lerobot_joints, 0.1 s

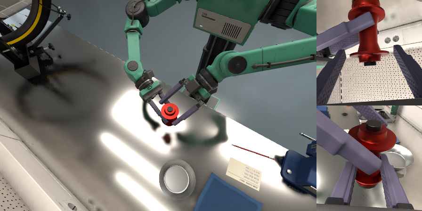R joints 70 40 -92 77 -15 32 -98, 571 32 1081, 28 91 -29, 96 -29 0, 33. L joints 120 40 -121 103 -114 32 -124, 573 28 1126, 73 -38 -57, 46 89 0, 80. Torso joints 844. Camera 761 132 1574, -37 -29 -88, -57 82 -3
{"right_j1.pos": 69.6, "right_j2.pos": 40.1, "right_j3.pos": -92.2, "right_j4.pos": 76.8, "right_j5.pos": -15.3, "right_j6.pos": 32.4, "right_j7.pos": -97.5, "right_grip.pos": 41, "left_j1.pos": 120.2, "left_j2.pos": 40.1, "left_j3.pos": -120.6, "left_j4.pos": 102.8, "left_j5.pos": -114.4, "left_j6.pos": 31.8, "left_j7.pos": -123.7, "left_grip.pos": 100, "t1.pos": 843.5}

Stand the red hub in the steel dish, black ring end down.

{"right_j1.pos": 69.6, "right_j2.pos": 40.1, "right_j3.pos": -92.2, "right_j4.pos": 76.8, "right_j5.pos": -15.3, "right_j6.pos": 32.4, "right_j7.pos": -97.6, "right_grip.pos": 0, "left_j1.pos": 119.9, "left_j2.pos": 39.8, "left_j3.pos": -120.5, "left_j4.pos": 102.3, "left_j5.pos": -114.7, "left_j6.pos": 31.6, "left_j7.pos": -123.5, "left_grip.pos": 100, "t1.pos": 843.6}
